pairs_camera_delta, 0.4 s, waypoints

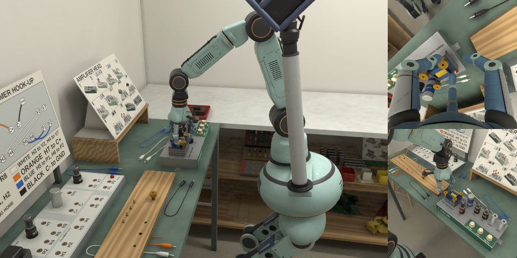R -54 43 1494, 1 91 42, -97 11 -22, 47, tips 0 -32 146, 28 15 146, -27 16 146. Base. Camera 1668, -1 -91 -42

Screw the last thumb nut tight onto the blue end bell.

position x=-60 y=+64 z=-139 rotation rx=-0.3 ry=-20.0 rz=-9.1 grip=+1 thumb thumb_x=+0 thumb_y=+0 thumb_z=+0 index index_x=+0 index_y=+0 index_z=+0 middle middle_x=+0 middle_y=+0 middle_z=+0 | base forward=+0 left=+0 turn_left=+0.0
